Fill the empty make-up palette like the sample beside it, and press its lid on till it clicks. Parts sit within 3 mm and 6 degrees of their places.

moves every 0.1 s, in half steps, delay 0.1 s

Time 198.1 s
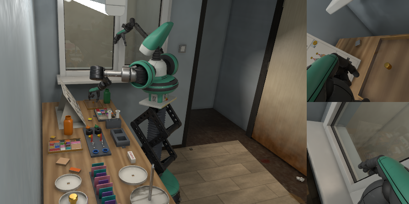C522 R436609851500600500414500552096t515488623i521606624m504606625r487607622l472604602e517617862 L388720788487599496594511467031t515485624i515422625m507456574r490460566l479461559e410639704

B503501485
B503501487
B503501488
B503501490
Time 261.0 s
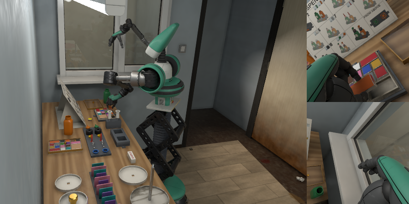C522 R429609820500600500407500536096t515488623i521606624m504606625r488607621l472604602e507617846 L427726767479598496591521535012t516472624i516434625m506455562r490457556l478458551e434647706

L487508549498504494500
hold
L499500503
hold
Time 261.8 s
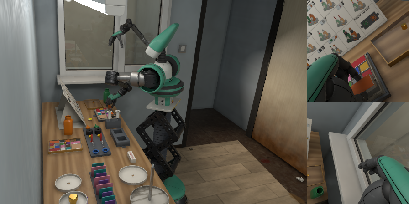C522 R429609820500600500407500536096t515488623i521606624m504606625r488607621l472604602e507617846 L425729773482598495592518534012t516472624i516434625m506455562r490457556l478458551e436649711

L500514500
L502508499
L502504499
L505502497
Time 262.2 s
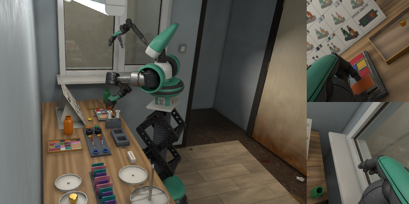C522 R429609820500600500407500536096t515488623i521606624m504606625r488607621l472604602e507617846 L425731773482598496592518534012t516472624i516434625m506455562r490457556l478458551e437650711

L508500497
hold
L502500499
hold
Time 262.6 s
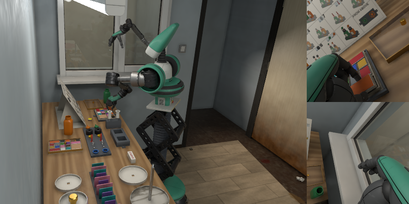C522 R429609820500600500407500536096t515488623i521606624m504606625r488607621l472604602e507617846 L426731773482598496592519534012t516472624i516434625m506455562r490457556l478458551e437650711

L500500500
L500500500
hold
hold
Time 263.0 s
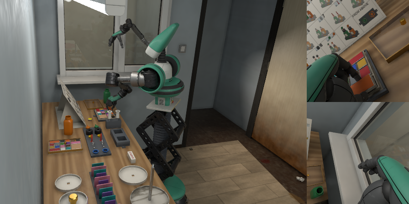C522 R429609820500600500407500536096t515488623i521606624m504606625r488607621l472604602e507617846 L426731773482598496592518534012t516472624i516434625m506455562r490457556l478458551e437650711

hold
L500500500t500495499i500505499
L500502500t500499500i500501500
Lt500501500i500499500
Lt500502500i500498500
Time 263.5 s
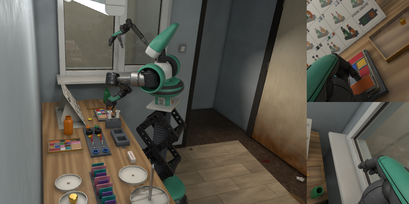C522 R429609820500600500407500536096t515488623i521606624m504606625r488607621l472604602e507617846 L426731773482598496592519534014t516473625i516433625m506455562r490457556l478458551e437651711

L500498500t500502500i500498500
L502494499t500503500i500497500
L505484497t500507500i500493500m500501504r500502504l501502502
L513474494500498500500t499506500i500495500m500501506r500501503l500501503
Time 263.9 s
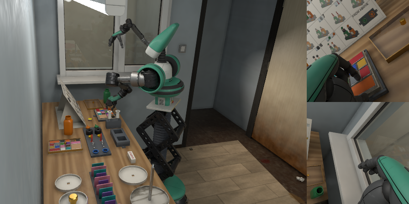C522 R429609820500600500407500536096t515488623i521606624m504606625r488607621l472604602e507617846 L427730773482598496592518534020t516477624i516429625m506455563r490457556l478458551e436650711

L527472489502488496500m500500506r500502507l501502505e496488498
L540476485503476491500t499502500m500500506r500500504l500501503
L552482480505464487500i499499500m500500506r500500504
L559490477506458484500r500500502l500500502
